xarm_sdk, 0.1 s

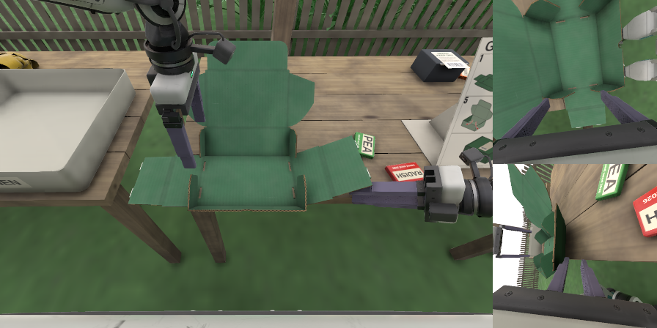R 382 -250 835, 31 81 -50, -13 -48 -87, 30. L 474 113 921, 1 0 -100, -100 2 -1, 127. Base. Head 0 53. Camera 144 0 1261, 60 0 -80, 0 -100 0
right.set_servo_cartesian([381.6, -249.7, 835.1, -119.9, -2.5, -19.4])
right.set_gripper_position(197)
left.set_servo_cartesian([474.2, 113.3, 921.2, -179.7, 0.1, -91.1])
left.set_gripper_position(844)
base.move(0.0, 0.0, 0.0)
head.move(0.0, 52.8)

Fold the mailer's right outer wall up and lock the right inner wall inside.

right.set_servo_cartesian([381.6, -249.7, 834.9, -119.9, -2.6, -19.4])
left.set_servo_cartesian([473.1, 112.3, 911.2, -181.7, 0.0, -91.9])
